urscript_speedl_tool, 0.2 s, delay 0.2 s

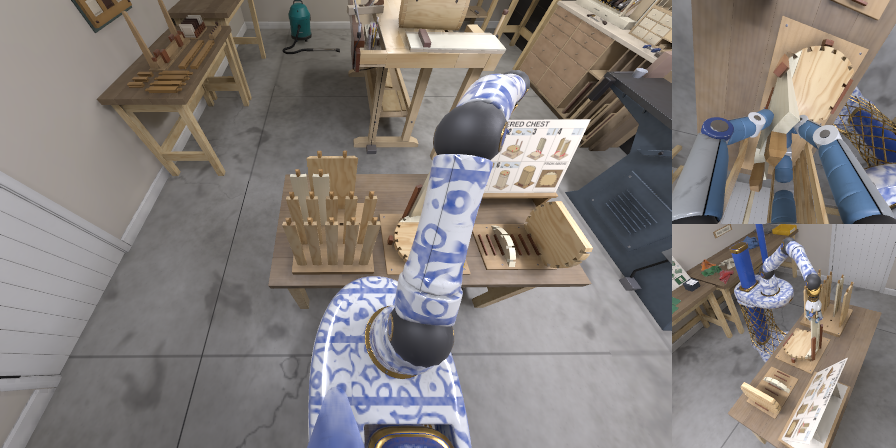R 402 528 550, -1 100 2, -21 2 -98, 6, tips 0 -21 146, 4 2 147, -7 4 146. Base. Head 0 58. Camera 861, 0 85 53, 100 0 0

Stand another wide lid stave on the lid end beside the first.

speedl(in_tool([-0.001, -0.005, 0.009, 0.00, 0.00, 0.00]), a=5)
rq_move(238)
set_thumb([0.000, 0.000, 0.000])
set_index([0.000, 0.000, 0.000])
set_middle([0.000, 0.000, 0.000])
set_base([0.000, 0.000, 0.00])
set_head([0.00, 0.00])
